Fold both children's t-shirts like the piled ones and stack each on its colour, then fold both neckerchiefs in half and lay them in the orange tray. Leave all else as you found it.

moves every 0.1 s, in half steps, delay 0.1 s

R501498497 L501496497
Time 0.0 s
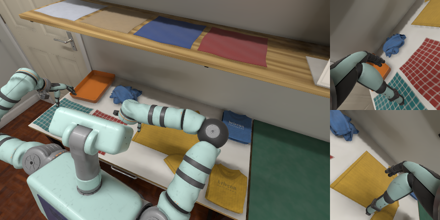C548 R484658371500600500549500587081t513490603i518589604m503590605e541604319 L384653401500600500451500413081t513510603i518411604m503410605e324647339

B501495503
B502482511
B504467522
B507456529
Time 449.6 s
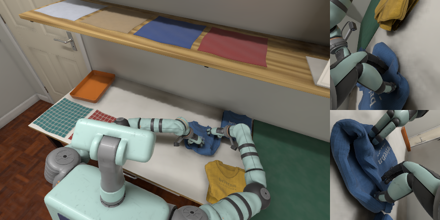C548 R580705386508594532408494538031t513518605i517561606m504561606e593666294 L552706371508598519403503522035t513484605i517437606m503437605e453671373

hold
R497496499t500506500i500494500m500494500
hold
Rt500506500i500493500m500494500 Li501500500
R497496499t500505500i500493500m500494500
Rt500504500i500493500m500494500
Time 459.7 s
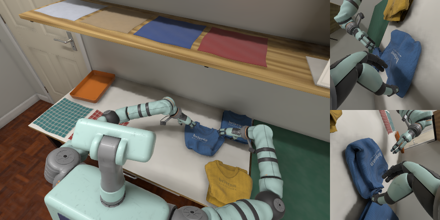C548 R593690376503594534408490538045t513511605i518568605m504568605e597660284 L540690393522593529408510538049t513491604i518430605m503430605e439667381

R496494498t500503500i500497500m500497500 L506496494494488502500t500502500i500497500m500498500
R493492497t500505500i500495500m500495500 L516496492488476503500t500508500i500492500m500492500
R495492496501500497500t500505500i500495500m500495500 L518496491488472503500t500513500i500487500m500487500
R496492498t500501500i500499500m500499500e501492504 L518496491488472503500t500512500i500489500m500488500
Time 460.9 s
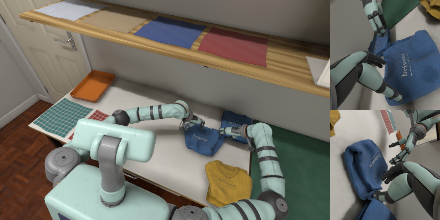C548 R591687375507594533408493538031t513518604i517561605m504561605e598657283 L551690388504599509402505482078t512506605i518416605m503416605e453660376

R494490499499500498500 L516496492488472503500
R494492499499500498500 L516498492488472503500
R496494498 L513500494492472503500
L508506495498472501500
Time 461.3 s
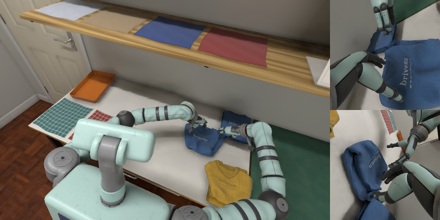C548 R591686375508594532408494539032t513517604i517562605m504561605e598656283 L555691387499600500409499458078t513506605i518416605m503416605e461657372

L506510494502474499500
L504510495502472499500
L506508494500472500500
L506508494500472500500
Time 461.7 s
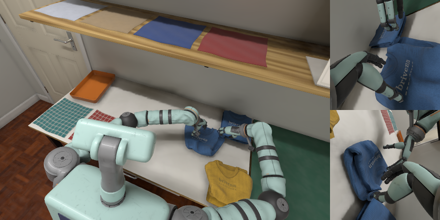C548 R591686375508594532408494539032t513517604i517562605m504561605e598656283 L557693386499600500419500441078t513506605i518416605m503416605e463657370

L506510494500472500500
L506510494502474499500
L502512496502486499500
L498514497500496500500
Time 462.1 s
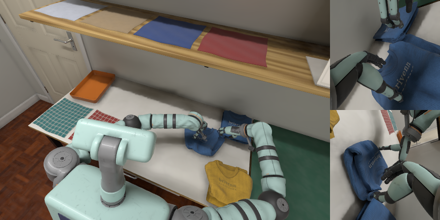C548 R591686375507594532408494539032t513517604i517562605m504561605e598656283 L559696385500600500432500427078t513506605i518416605m503416605e468657366

L496516498
L496516498
L496518498e502504499
L496518498e501504497
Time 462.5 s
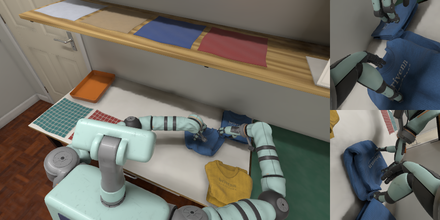C548 R591686375508594532408494539032t513517604i517562605m504561605e598656284 L559701385499600500432500426078t513506605i518416605m503416605e468659365

L497516499
L496514498
L496516498
L496514501
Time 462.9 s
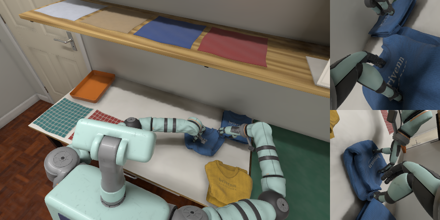C548 R591686375508594532408494539032t513517604i517562605m504561605e598656283 L559705385499600500432500426078t513506605i518416605m503416605e468661365

R494496502501500497500 L486508504
R489496502 L475502509
R488496503498500497500 L472498511
R489496505 L472496511
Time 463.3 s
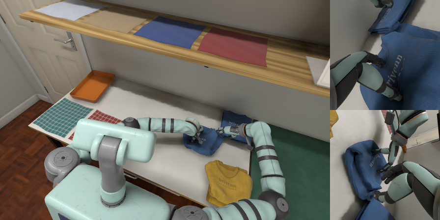C548 R589686375509594531408496539032t513517604i517562605m504561605e598656284 L556707387499600500433500426078t513506605i518416605m503416605e464663368

R491496504499500498500 L473498510t500499500
R489496502501500497500 L473498510
R489496502499500496500 L473496510
R489496502 L472498511t499500500
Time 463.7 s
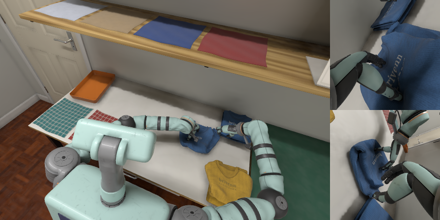C548 R588686376511594531408498539032t513517604i517562605m504561605e598656285 L551707389499600500432500426077t513506605i518416605m503416605e460664371

R489496505499500498500 L472498511t499500500
R487496506499500498500 L473498513
R480498510 L473498518
R473500518 L471498521
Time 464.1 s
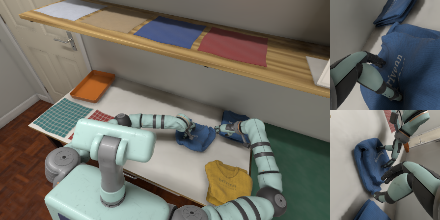C548 R586686378512595530408500539032t513517604i517562605m504561605e597655286 L545707392499600500432500426078t513506604i518416605m503416605e455665374

R469500522 L469498525
R468498524 L469496525t498499500
R468498524 L469496525
R469498522 L470498524e477496513
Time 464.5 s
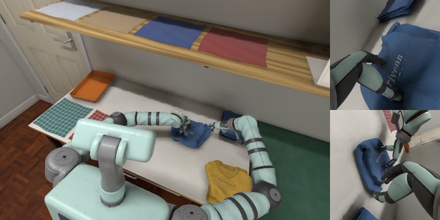C548 R579687383512595530408500539032t513517604i517562605m504561605e596657291 L539707398499600500432500426077t513506604i518416605m503416605e449665377

R469498522 L470498524
R469498522 L469498525
R469498522 L469498525
R469498522 L470498524
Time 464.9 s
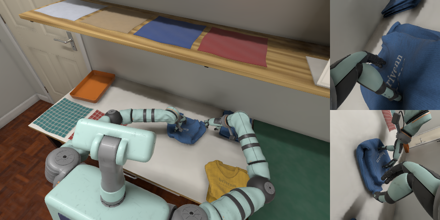C548 R573687389512595530408500539032t513517604i517562605m504561605e593657297 L533707404499600500432500426077t512506604i518416605m503416605e443665380

R474498522 L474498522
R478498521 L479496519t500499500
R481498522 L480496518
R479498523 L479498516m501500499
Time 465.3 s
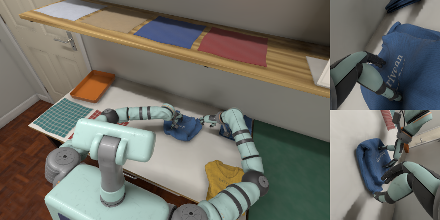C548 R568688395512595530408500539032t513517604i517562605m504561605e590658303 L527707409499600500432500426077t512505604i518416605m503416605e437665382

R476498523 L478498517
R478500521 L478498517
R478498521 L479498516t500500501
R481498522 L480498518m499500500
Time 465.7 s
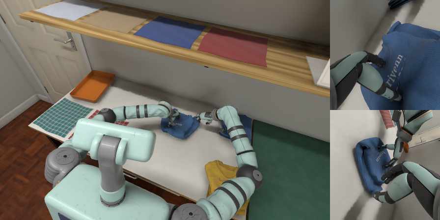C548 R563688400512595530408500539032t513517604i517562605m504561605e586659309 L523707413499600500432500426077t512506604i518416605m504415604e433665383

R481498522 L480498518m499500501
R480498520 L479496516
R480498520 L478496517
R480498520 L479498516
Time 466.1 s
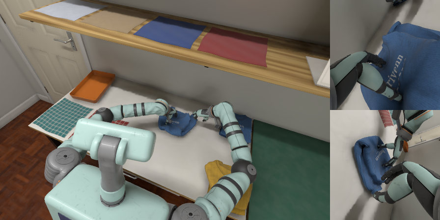C548 R560689404512595530408500539032t513517604i517562605m504561605e583658313 L519707417499600500432500426077t513506605i518416605m504415605e431665383

R486498512 L487498509
hold
hold
R501496497
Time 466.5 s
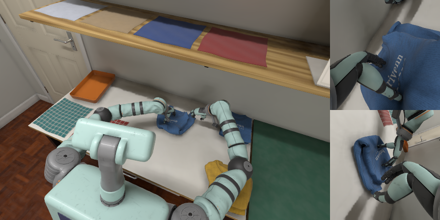C548 R558689407512595530408500539032t513517604i517562605m504562605e581658316 L517707419499600500432500426077t513506605i518416605m504415605e429665384

hold
R497496499 L499492498t500496500i500505500m500504500
R496498501 L497480499t500490500i500511500m500510500
R495498503502502499500 L497470499t500489500i500512500m500512500
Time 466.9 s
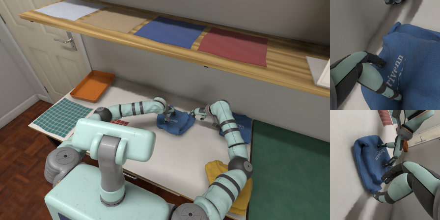C548 R558689407512595530408500539032t513517604i517562605m504562605e581658316 L517706419499600500432500426072t513503605i518419605m504418605e429665384

R493498504 L499468498t500490500i500512500m500512500
R492498503 L499466498t500490500i500512500m500512500
R494498502502500499500 L496464498t500489500i500505500m500507500
R493498504503502501500 L494468502502506499500i500505500m500505500
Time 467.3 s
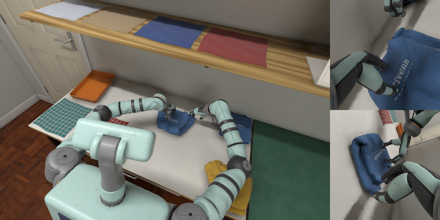C548 R557689408513594531408500539032t513517604i517562605m504562605e580659316 L517699419499600500432500426043t513490605i518435605m504433605e429662385

R492500505503502501500 L488478508506518498500t500497500m500503500
R492500505 L483486514509526499500t500498499i500503499
R492498505 L481488515512530500500t501482495i500513497m500508498
R492498505 L479488516512532500500t500499500i500499500m500501500
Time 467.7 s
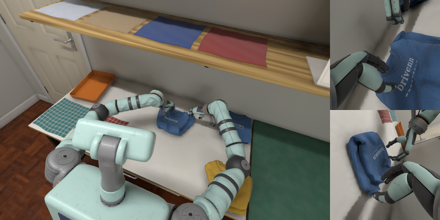C548 R555690410513594532408499540032t513517604i517562605m504562605e579659317 L515695422500600505422504437033t513483604i518439605m504437605e426660385

R492500505502502499500 L481488515511532498500i500496501
R492500505 L481486515511530498500
R492498505 L478488514511530498500
R492498505 L479486516511532498500
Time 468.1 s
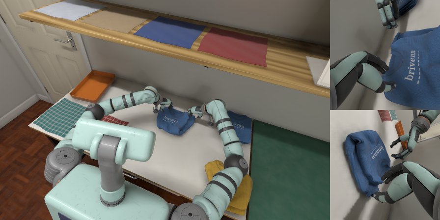C548 R554691412514594532409499541032t513517604i517562605m504562605e578659319 L511693426504599513410509458032t513483605i518438605m504438605e420661386

R490500507503500501500 L481488515510532501500
R492500505503502501500 L483490514512530500500
R493500504 L485496514513532498500
R494500506503502501500 L490502514513534498500
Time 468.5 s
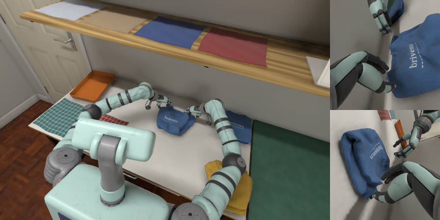C548 R552691414514593533409498542032t513517604i517562605m504562605e576660320 L507691430509598520402512482033t513483605i518438605m504438605e416662386

R494502506504502502500 L490506514512532500500
R494504506502502503500 L490504514513532498500
R493502507502502503500 L490504514513532498500
R493502507504502502500 L489504512513532498500
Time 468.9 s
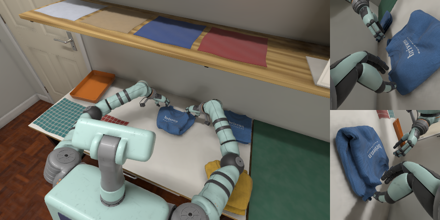C548 R551692416512593534410496543032t513517604i517562605m504562605e575661321 L505693434516595527401514509033t513483605i518438605m504438605e416665385

R494502506 L489504512513534498500
R495500503501502502500 L490502511512528500500
R497498499501502502500 L496500505507514500500
R499498498
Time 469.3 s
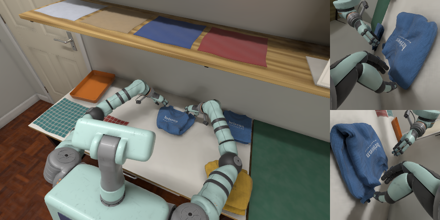C548 R550693418512593536410494544032t513517604i517562605m504562605e574662322 L504694437523592530406513531033t513483605i518438605m504438605e419666385

hold
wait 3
R499496496
hold
hold
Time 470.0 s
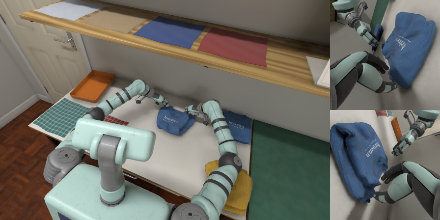C548 R550693418511593536411494544032t513517604i517562605m504562605e574662322 L504694437523592531406513532033t513483605i518438605m504438605e419666384

R496506501 L498508501
R493514507501500502500 L498520504499500498500
R492518510 L499524506
R491518508 L499522506
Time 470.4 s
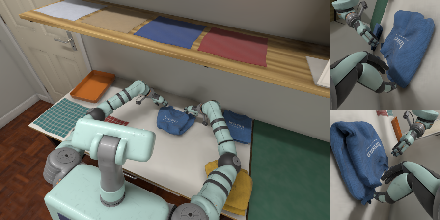C548 R549695419511593536411493544032t513517604i517562605m504562605e573663323 L504697438523592530406513532033t513483605i518438605m504438605e420668384

R490516507 L498522504
R492514505501500502500 L498522504501500497500
R495514503 L498518501
R497512499 L501512497
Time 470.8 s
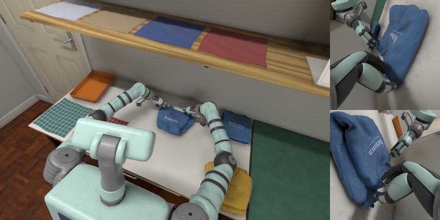C548 R548700421510593536411493544032t513517604i517562605m504562605e570665324 L504703439525592530406514532033t513483605i518438605m504438605e422670383

R499510498 L501510497
R498510497 L498510497
R499512496e493500504 L498510497
R499510496 L498510497
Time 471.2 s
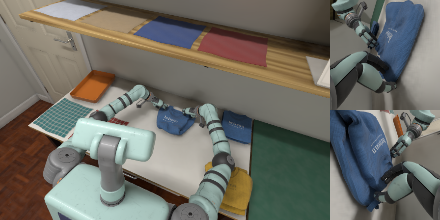C548 R547704421510593536411492544032t513517604i517562605m504562605e569666324 L504707440525592530406515532033t513483605i518438605m504438605e422672382

R499504498 L498506497
hold
hold
Lt501501500
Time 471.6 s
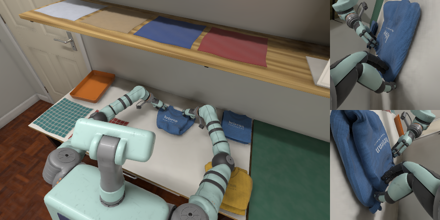C548 R547705422510593536411492544032t513517604i517562605m504562605e568667325 L504708439525592530406515532032t512483605i518438605m504438605e423673382

Lt501499500m500501500
Rt500504500i500496500m500496500 Lt501495500i500505500m500505500
hold
Ri500496500m500496500 Lt501495500i500505500m500505500
Rt500503500i500496500m500496500 Lt501495500i500505500m500505500
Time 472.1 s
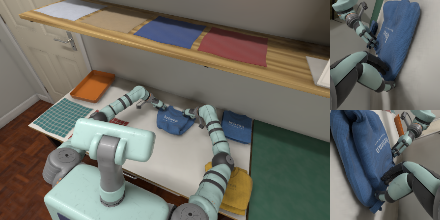C548 R547705422510593536411492544026t513521604i517558605m504558605e568667325 L503708440525592530406515532025t512480604i517441605m504442605e423673382

Rt500503500i500496500m500496500 Li500505500m500505500
Ri500496500m500496500 Lt501496500i500506500m500505500
Rt500503500i500496500m500496500 Lt501496500i500506500m500505500
Rt500503500i500496500m500496500 Lt500495500i500506500m500505500
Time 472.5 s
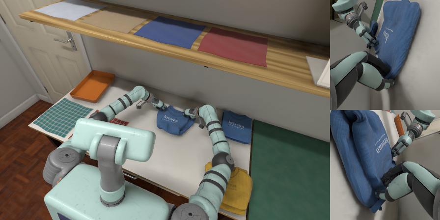C548 R547705422510593536411492544018t513523604i517554605m504554605e568667325 L504708440525592530406515532015t512475605i517446606m504448605e423673382

Rt500503500i500496500m500496500 Lt500495500i500507500m500506500
Rt500503500i500495500m500496500 Lt500495500i500508499m500506500
Rt499503500i500495500m500496500 Lt500495500i500509499m500506500
Rt499503500i500495500m500495500 Lt500494500i500509499m500506500
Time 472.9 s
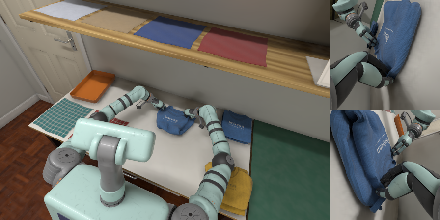C548 R548705422510593536411492544009t513527604i517549605m504548605e569667325 L504708439525592530406515532004t512470605i517452607m504455606e423673382

Rt500504500i500494500m500495500 Lt500494500i500503499m500507499
Rt500504500i500494500m500495500 Lt500492499
Rt500504500i500493499m500495500 Lt502485495i499511496m500507496
Rt500504500i500493498m500495500 Lt504470486i498522490m501513493
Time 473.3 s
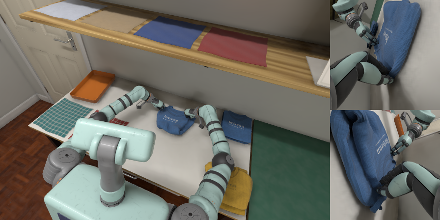C548 R547705422510593536411492544001t513530604i518545606m504543605e568667325 L504708439525592530406515532001t512470606i517455606m503457607e423673382

Rt500505500m500495500 Lt506458475i497529483m502518489
Rt500506499 Lt507456472i496530481m502519488
Rt500504499m500498499
Rt502521492i498486494m500492495
Rt505534482i496477487m501487492
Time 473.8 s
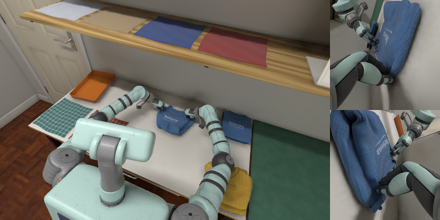C548 R547705422510593536411492544000t512530605i518542606m504540607e568667325 L504708439525592530406515532000t512469606i518457606m503457607e423673382

Rt506541474i496472482m502485490
Rm502488492
hold
R498496497
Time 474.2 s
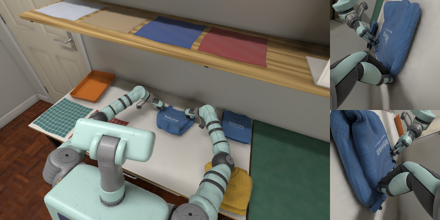C548 R547705422510593536411492544000t513534604i518541605m504536604e568667325 L504708439525592530406515532000t512469606i518457606m503457607e423673382

hold
Ri495472482m501489492
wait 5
Li495530481
hold
hold
hold
R499498498
hold
R498496497
R498496497
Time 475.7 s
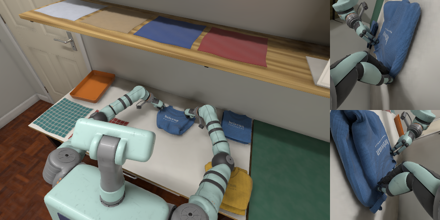C548 R547705422510593536411492544000t513534604i519541605m504536604e568667325 L504708439525592530406515532000t512469606i518457606m503457607e423673382

hold
hold
R499488496499500503500 L499490496498500501500
R498478494501500504500 L500478493497500499500
R497476492502500506500 L501470490497500499500
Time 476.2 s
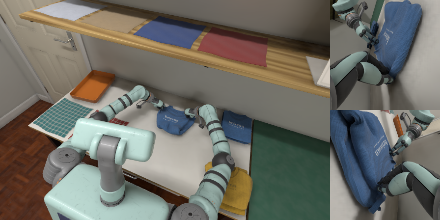C548 R547704421509593536411491544000t513534604i519541605m504536604e569666325 L504707439525592529406515532000t512469606i518457606m503457607e423672382

R498474489500500507500 L501468490497500499500
R498474489500500507500 L499470491496500498500e503482505
R497476492500498507500 L499470491496500498500
R497476492500498507500 L501470490496502498500
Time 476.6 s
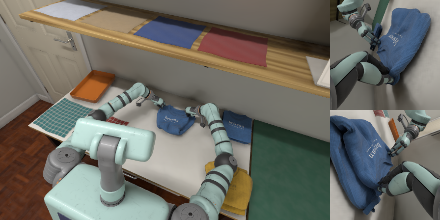C548 R547699420504593536411486544000t513534604i519541605m504536604e571665323 L504701438526593527407517531000t512469606i518457606m503457607e421669383

R499476491500500507500 L501472490496502498500
R499476491500500507500 L500472493496500498500
R499478491500500507500 L500472493
R498484494 L500482493
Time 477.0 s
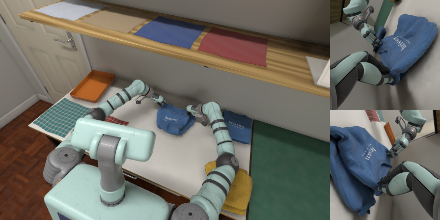C548 R546694419499593536412482544000t513534604i519541605m504536604e572664323 L504695436527593524407519531000t512469606i518457606m503457607e421667384

L499492496
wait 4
L499496496
hold
L499498496
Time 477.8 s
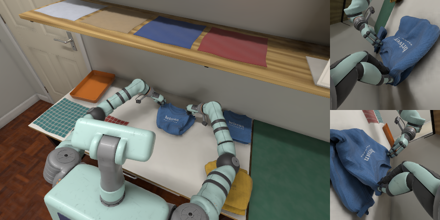C548 R546693419498593536412481544000t513534604i519541605m504536604e572664322 L505694436527593524407519531000t512469606i518457606m503457607e420666384

hold
hold
hold
R495486489502500499500 L498484487501500502500
R490476480502500496500 L497474478504500502500
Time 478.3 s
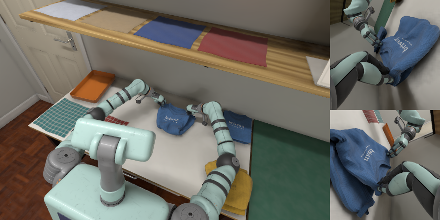C548 R546693419498593536412481544000t513534604i519541605m504536604e572664322 L505694436527593524407519531000t512469606i518457606m503457607e420666384

R489472476501500494500 L497470473504500502500
R489472476501500494500 L497472473504500502500
R490474478501502494500 L498472475505500504500
R490474480501502494500 L498472475504500502500
